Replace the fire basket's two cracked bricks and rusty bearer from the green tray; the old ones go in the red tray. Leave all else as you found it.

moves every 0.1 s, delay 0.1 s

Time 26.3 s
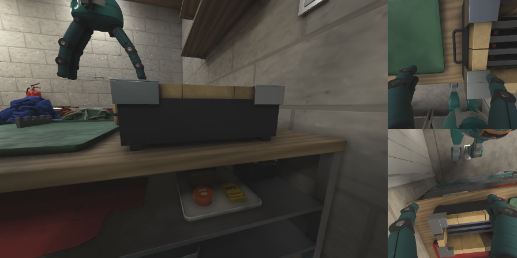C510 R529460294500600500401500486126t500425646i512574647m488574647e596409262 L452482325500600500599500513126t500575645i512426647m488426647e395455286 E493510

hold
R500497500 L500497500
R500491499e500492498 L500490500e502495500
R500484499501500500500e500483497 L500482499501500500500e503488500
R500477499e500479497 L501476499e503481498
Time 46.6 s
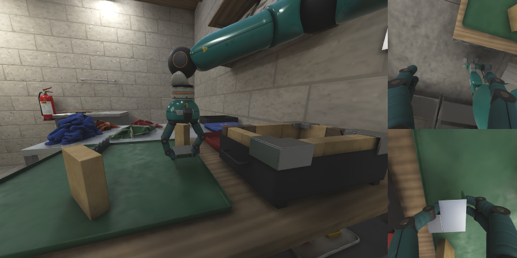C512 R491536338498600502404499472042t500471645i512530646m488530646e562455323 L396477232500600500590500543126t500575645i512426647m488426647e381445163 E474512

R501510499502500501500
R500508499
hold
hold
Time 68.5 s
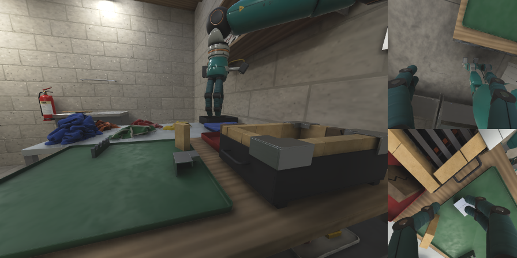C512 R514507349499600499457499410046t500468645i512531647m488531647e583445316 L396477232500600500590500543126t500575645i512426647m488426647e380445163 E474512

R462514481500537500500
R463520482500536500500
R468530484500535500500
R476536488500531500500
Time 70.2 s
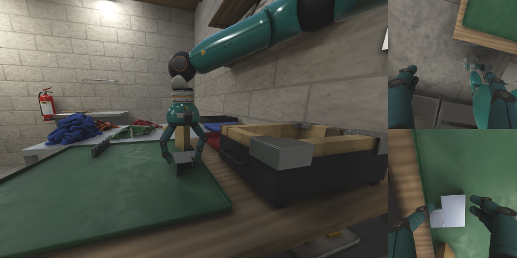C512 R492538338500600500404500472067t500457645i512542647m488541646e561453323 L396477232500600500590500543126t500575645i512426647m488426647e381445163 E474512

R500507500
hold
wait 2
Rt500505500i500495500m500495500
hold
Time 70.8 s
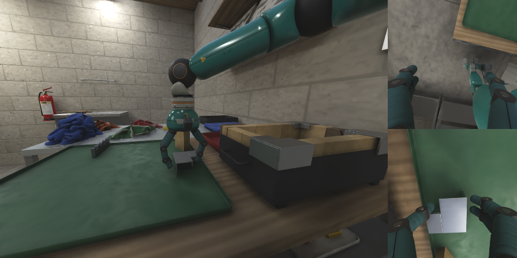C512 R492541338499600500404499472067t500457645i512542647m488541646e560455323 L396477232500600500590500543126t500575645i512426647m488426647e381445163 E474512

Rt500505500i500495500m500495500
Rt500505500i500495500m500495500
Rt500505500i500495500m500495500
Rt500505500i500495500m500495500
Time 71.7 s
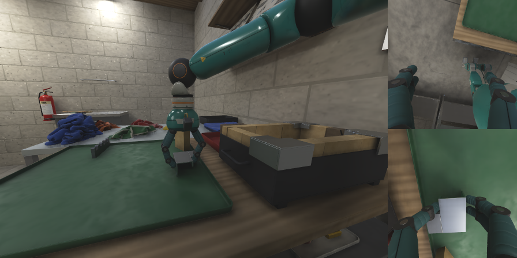C512 R492540338499600500404499472046t500469645i512531647m488533646e560455323 L396477232500600500590500543126t500575645i512426647m488426647e381445163 E474512

Rt500535485i500471490m500471491
Rm500473491
Rt500535484i500470490m500471491
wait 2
R500494500
R500488500
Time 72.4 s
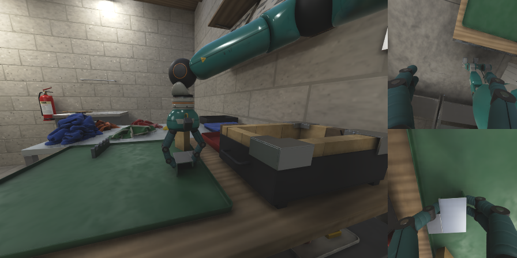C512 R492540338499600500404499472042t500471645i512530646m488530646e560455323 L396477232500600500590500543126t500575645i512426647m488426647e381445163 E474512

R500481500
R501473500
R503461501
R507452502
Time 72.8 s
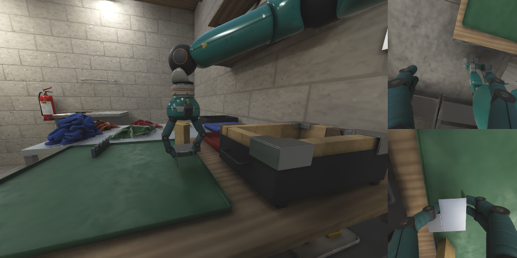C512 R492531338499600500404499472042t500471645i512530646m488530647e562452322 L396477232500600500590500543126t500575645i512426647m488426647e381445163 E474512

R515449505
R523451507500501500500
R534458511
R543467514e535487486 L500500500
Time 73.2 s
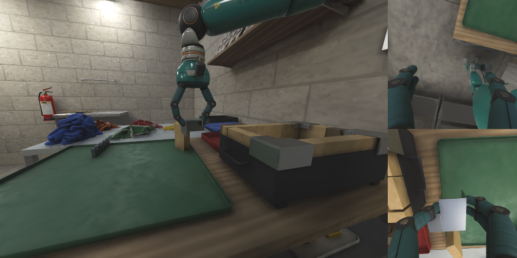C512 R500509340499600500404499473042t500471645i512530646m488530647e570443319 L396477232500600500590500543126t500575645i512426647m488426647e381445163 E474512

R548479515
R551487516500501499500
R548498515
R540507513
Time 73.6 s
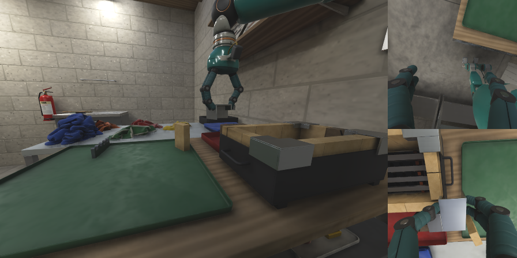C512 R522501347499600499403499474042t500471645i512530646m488530647e586440313 L396477232500600500590500543126t500575645i512426647m488426647e381445163 E474512

R525512508
R509512503501500500500
R502507501
R500502500
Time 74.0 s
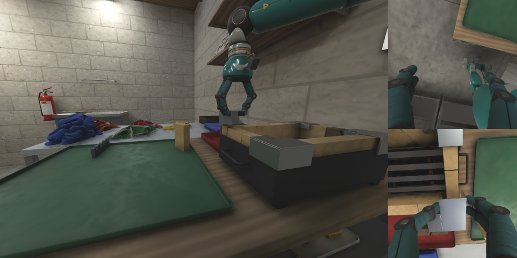C512 R531506350499600500403499474042t500471645i512530646m488530647e594443310 L396477232500600500590500543126t500575645i512426647m488426647e381445163 E474512

hold
hold
R499507499504500501500
R498515498507500503500
R499517498
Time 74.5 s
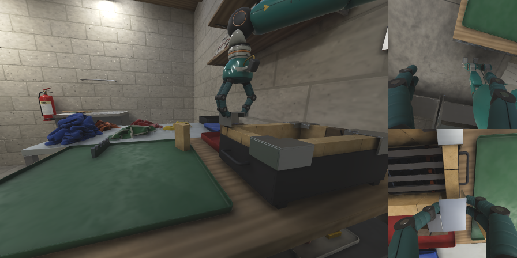C512 R531508350499600502403499474042t500471645i512530646m488530647e595444310 L396477232500600500590500543126t500575645i512426647m488426647e381445163 E474512

R500515499502500501500
R500514500
R500511500
R499509500
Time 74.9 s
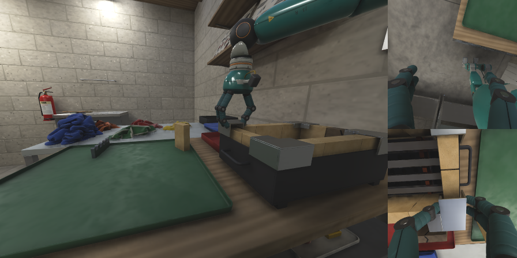C512 R530516350497600506403498474042t500471645i512530646m488530647e597446310 L396477232500600500590500543126t500575645i512426647m488426647e381445163 E474512

R499508499
R500504499
hold
hold
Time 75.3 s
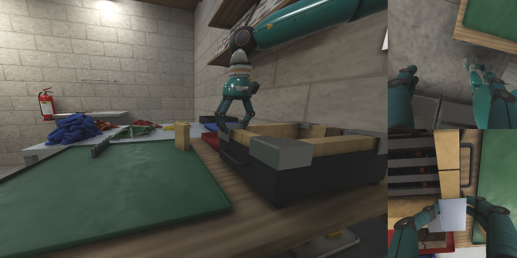C512 R530519350497600506403498474042t500471645i512530646m488530647e596447310 L396477232500600500590500543126t500575645i512426647m488426647e381445163 E474512

R500500500t500518494i500484496m500485496
R500499500t500499500i500499500m500499500
Rt500499500i500501500m500501500
R500498501t500498500i500503500m500503500
Rt500498500i500504500m500504500
R500496500t500492500i500508500m500508500
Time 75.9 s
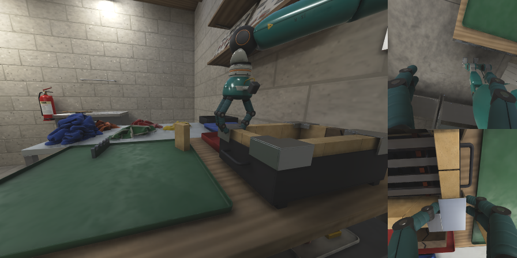C512 R530519350497600506403498474047t500468645i512532647m488533647e596447310 L396477232500600500590500543126t500575645i512426647m488426647e381445163 E474512

R500484499t500490501i500508500m500508500e499491497
R503471499499498500500
R516466496499489500500
R532467493499478499500
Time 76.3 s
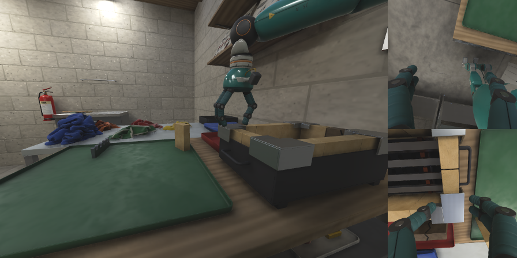C512 R531512350496600506404498473064t500459646i512540647m488540647e597444309 L396477232500600500590500543126t500575645i512426647m488426647e381445163 E474512

R544475491499469499500
R550485489499463499500
R550492488499461499500
R548496489499460499500
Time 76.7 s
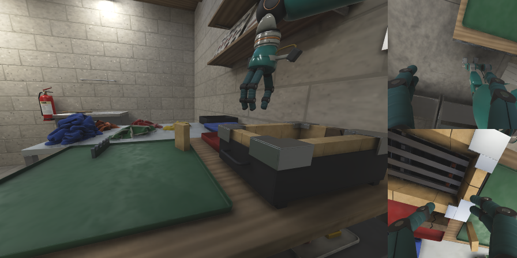C512 R548501346495600504424499435066t500458646i512541647m488541647e610444299 L396477232500600500590500543126t500575645i512426647m488426647e381445163 E474512

R546497490500460498500
R544498490500461498500
R543498490500461498500
R543499491500460498500
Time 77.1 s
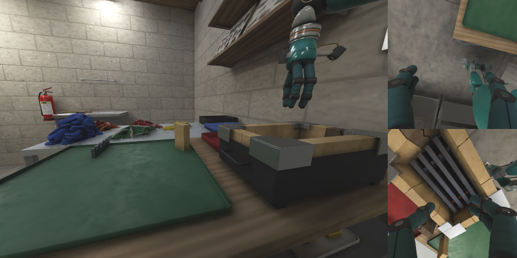C512 R569499341496600501474500403066t500458646i512541647m488541647e622447286 L396477232500600500590500543126t500575645i512426647m488426647e381445163 E474512

R544500490500460498500e515509476
R545500490500461499500e515511475
R546501490500461499500
R548503489501461499500
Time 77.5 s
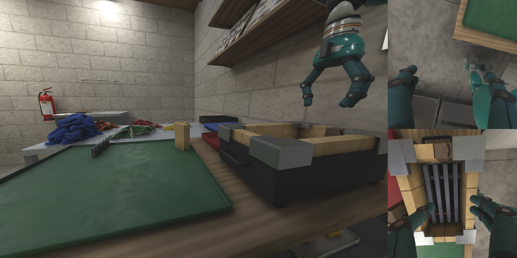C512 R588499337497600499534500406066t500458646i512541647m488541647e629451275 L396477232500600500590500543126t500575645i512426647m488426647e381445163 E474512

R550506488501463499500
R549508488501466499500e509511473
R536512491500475499500e506509481
R521512495500485499500e503505489
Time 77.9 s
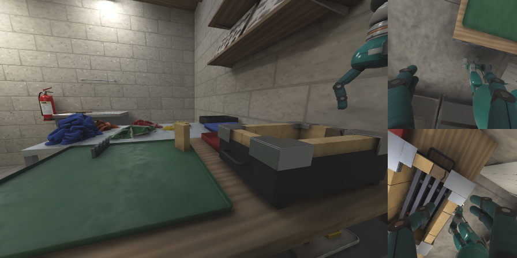C512 R610502332499600500579501438066t500458646i512541647m488541647e634455262 L396477232500600500590500543126t500575645i512426647m488426647e381445163 E474512

R509507499501493499500
hold
R500500500
hold
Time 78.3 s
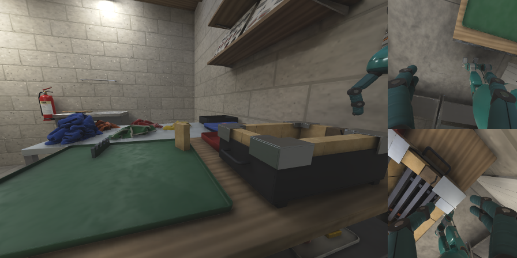C512 R616505331499600501586501450066t500458646i512541647m488541647e635456259 L396476232500600500590500543126t500575645i512426647m488426647e381445163 E474512

R500501500t500496500i500504500m500504500
R499509500t500490500i500510500m500509500
R498518500499500500500i500509500
R499525500
R499527500
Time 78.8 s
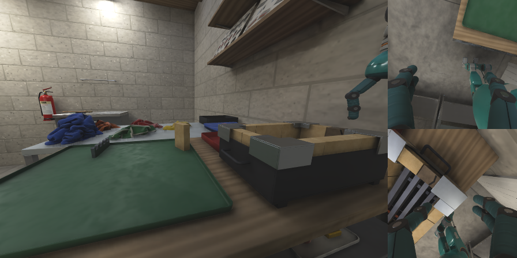C512 R615509331500600500586500450081t500450646i512549647m488548647e635456259 L396476232500600500590500543126t500575645i512426647m488426647e381445163 E474512

R500522500e501504500
R500515500
R500507500
hold
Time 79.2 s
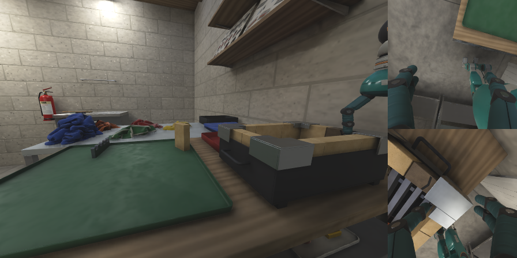C512 R615519331499600500586500450085t500448646i512550647m488550647e635457259 L396477232500600500590500543126t500575645i512426647m488426647e381445163 E474512

hold
R500500500t500506500i500496500m500496500
Ri500495500
Ri500495500m500495500
Ri500495500m500495500
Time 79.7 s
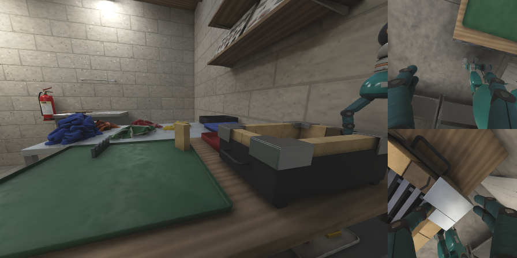C512 R615519331499600500586500450078t500452646i512548647m488547647e635457259 L396477232500600500590500543126t500575645i512426647m488426647e381445163 E474512

Ri500495500m500495500
Rt500501500i500495500m500495500
Rt500503500i500495500m500495500
Ri500495500m500495500
Rt500504500i500495500m500495500
Rt500505500i500495500m500495500
Ri500501500m500500499
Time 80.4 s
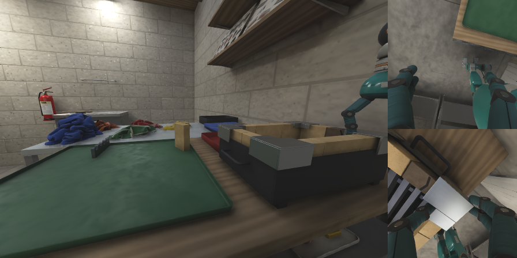C512 R615519331500600500586500450064t500457646i512538647m488538647e635457259 L396477232500600500590500543126t500575645i512426647m488426647e380445163 E474512

Rt500501500i500499500m500499500
Rt500514497i500489498m500488498
Rt500528493i500477495m500477495
Rt500537488i500470492m500470492
hold
Rt500537488i500470492m500469492
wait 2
R499494500
R499487500
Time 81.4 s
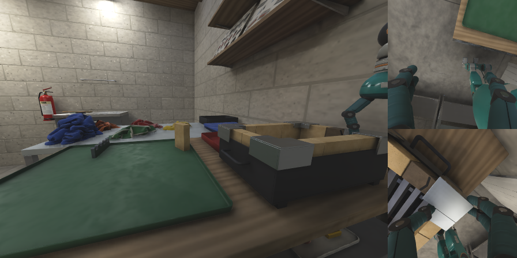C512 R615519331500600500586500450056t500462645i512535646m488535646e635457259 L396477232500600500590500543126t500575645i512426647m488426647e380445163 E474512

R500478500
R498470499
R487466497
R473467494e499500506
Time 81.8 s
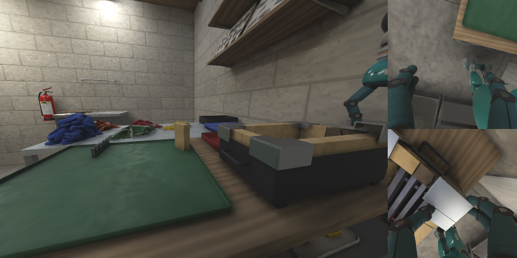C512 R615510331499600500586501450056t500462645i512535646m488535646e635456259 L396477232500600500590500543126t500575645i512426647m488426647e380445163 E474512

R457477490500499500500e498501509
R446488488e497497512
R443495486e495495517
R441497486e493493521
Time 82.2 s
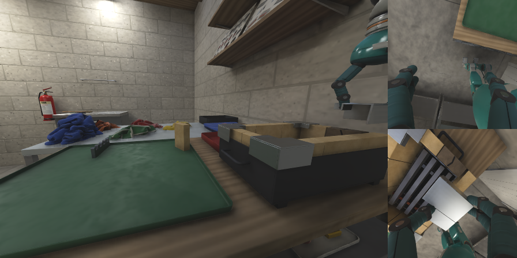C512 R598501327500600500587500450056t500462645i512535646m488535646e634455263 L396477232500600500590500543126t500575645i512426647m488426647e380445163 E474512

R442500487e490491525
R442500487e486489530
R441499486
R441499486
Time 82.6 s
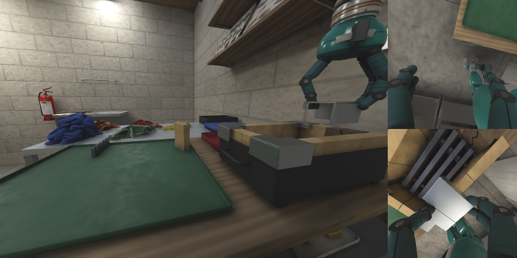C512 R572500320500600500587500450056t500462645i512535646m488535646e629451274 L396476232500600500590500543126t500575645i512426647m488426647e380444163 E474512

R441500486
R441500487
R441501487e460482540
R442504487500499501500
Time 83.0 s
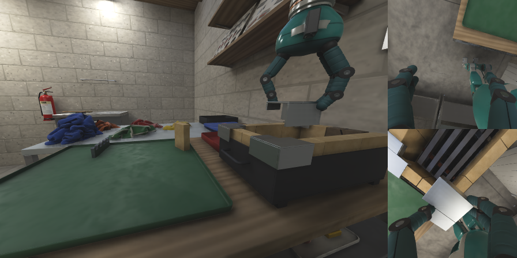C512 R546500314501600500587500450056t500462645i512535646m488535646e617445292 L396476232500600500590500543126t500575645i512426647m488426647e380445163 E474512

R444511487
R447521487
R458534491
R470546493
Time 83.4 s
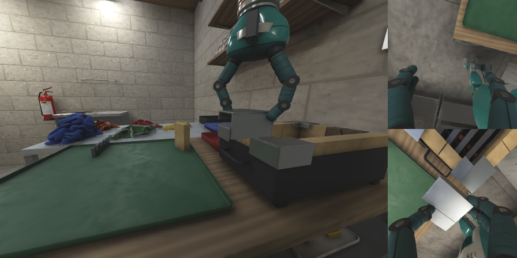C512 R522505308501600500587499451056t500462645i512535646m488535646e596439308 L396476232500600500590500543126t500575645i512426647m488426647e380444163 E474512

R485550496e477515517
R496549499e486516512
R500536501
R501522500
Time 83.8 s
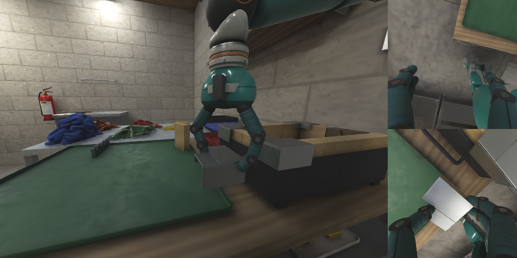C512 R513527306500600500587500451056t500462645i512535646m488535646e583445316 L396476232500600500590500543126t500575645i512426647m488426647e381445163 E474512

R501509501
R501503500
hold
hold
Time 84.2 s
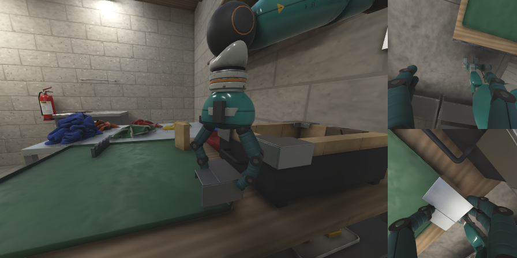C512 R513533306500600500587500451056t500462645i512535646m488535647e582448317 L396476232500600500590500543126t500575645i512426647m488426647e380444163 E474512

R500505501
R500511501499499500500
R500514501
R500513501
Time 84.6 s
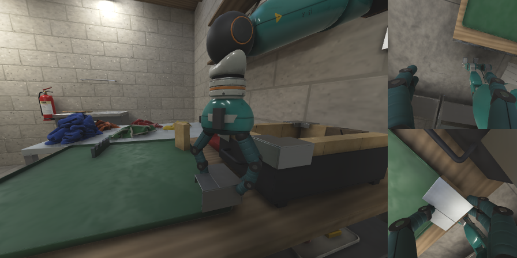C512 R513536306500600499588500452056t500462645i512535646m488535647e582449318 L396476232500600500590500543126t500575645i512426647m488426647e380444163 E474512

R500511500500500501500
R501508499
hold
R500500500
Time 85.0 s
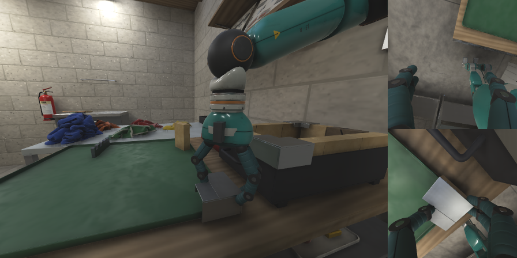C512 R514541307499600499587500452056t500462645i512535646m488535647e581452319 L396476232500600500590500543126t500575645i512426647m488426647e380444163 E474512

hold
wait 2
R500501500
R500503500
R500504500
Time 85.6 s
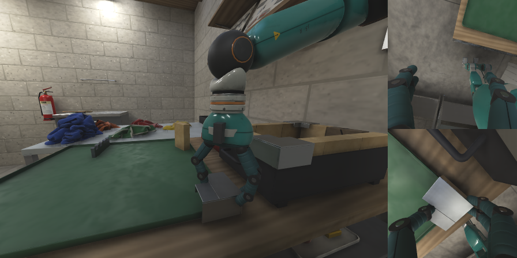C512 R513541307499600499588500452056t500462645i512535646m488535647e581453319 L396476232500600500590500543126t500575645i512426647m488426647e380444163 E474512

R500499500
hold
hold
hold
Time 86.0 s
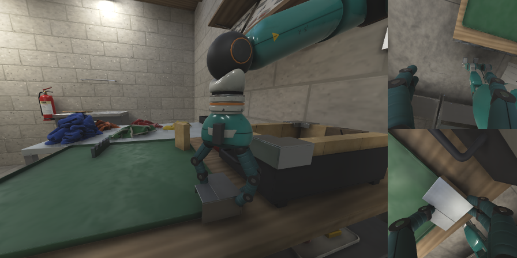C512 R513541307499600499588500452056t500462645i512535646m488535646e581453319 L396476232500600500590500543126t500575645i512426647m488426647e380444163 E474512

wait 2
Rt500523495i500482496m500481496
Rt500504500i500497500m500497500
R500498500t500499500i500501500m500501500
Rt500498500i500502500m500502500
R500498500t500497500i500503500m500503500
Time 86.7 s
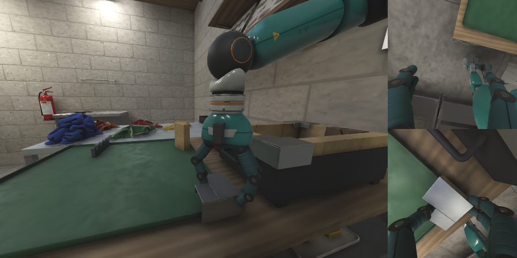C512 R513541307499600499588500452060t500459645i512537646m488536647e581453319 L396476232500600500590500543126t500575645i512426647m488426647e380444163 E474512

R500496500t500495500i500507500m500507500
R500488499t500487500i500515500m500516500
R500477499t500490500i500512500m500513500
R500464500500498500500t500495500i500507500m500507500
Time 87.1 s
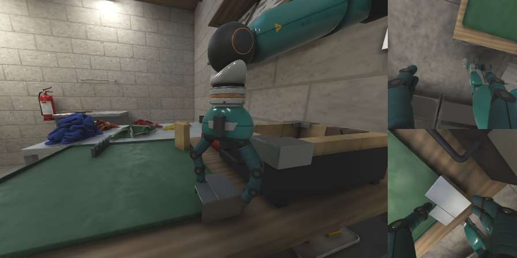C512 R513537306499600499588500452080t500450645i512547647m488547647e582451319 L396476232500600500590500543126t500575645i512426647m488426647e380445163 E474512

R501453501500496500500
R504447502500494499500e513478487
R511445504500492499500e517477483
R525452509500491500500
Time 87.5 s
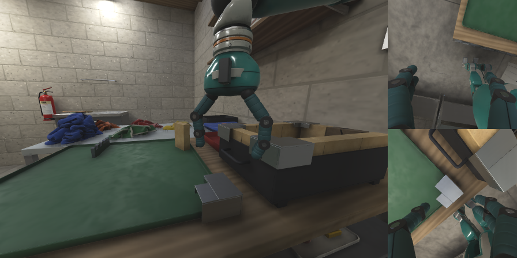C512 R515516307499600499591500458086t500448645i512551647m488551647e587443314 L396476232500600500590500543126t500575645i512426647m488426647e380444163 E474512

R539463514500490500500
R549476518500489499500
R553486521500489499500
R555494521500489499500
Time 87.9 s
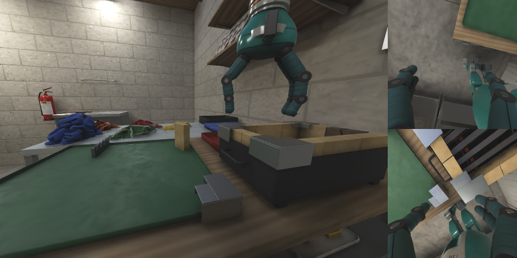C512 R533501314499600500596501473086t500448645i512551647m488551647e604441303 L396476232500600500590500543126t500575645i512426647m488426647e380445163 E474512

R556498521500488499500
R556500521500488499500
R557500522500488499500
R556500522501488500500
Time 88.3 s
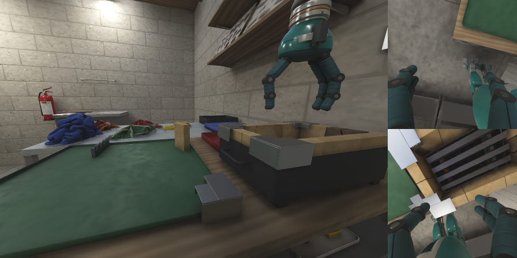C512 R558500323499600499600501491086t500448645i512551647m488551647e621446287 L396476232500600500590500543126t500575645i512426647m488426647e380445163 E474512

R555500521501488500500e516510475
R556500521500488499500e512509480
R555500521500488499500e509507484
R556502522501489499500e507505487
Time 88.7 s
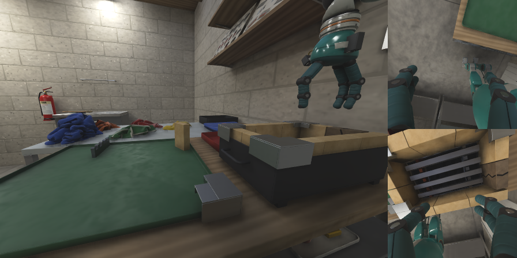C512 R582500333499600499600501509086t500448645i512551647m488551647e628450276 L396476232500600500590500543126t500575645i512426647m488426647e380444163 E474512

R555503521501490499500
R552506520501492499500
R545510518501493500500
R531512512500495499500
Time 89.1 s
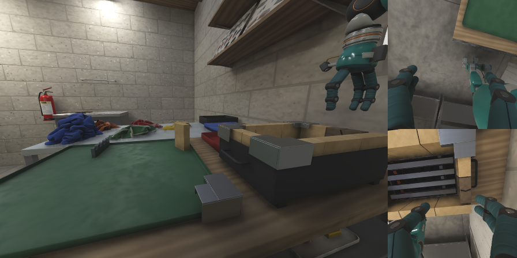C512 R606502342499600500598501522086t500448645i512551647m488551647e630451272 L396476232500600500590500543126t500575645i512426647m488426647e380445163 E474512

R516511507500497499500
R506507503
hold
hold
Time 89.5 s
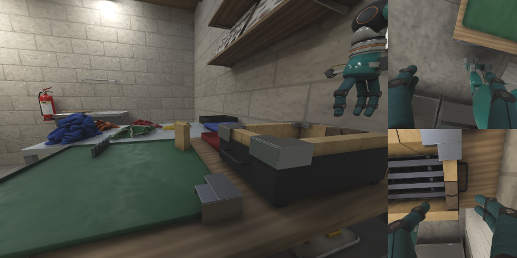C512 R613506345499600500597501526086t500448645i512551647m488551647e630451272 L396476232500600500590500543126t500575645i512426647m488426647e381445163 E474512

hold
R499507500t500509500i500492500m500493500
R498515500t500513500i500488500m500489500
R498518500i500488500m500489500
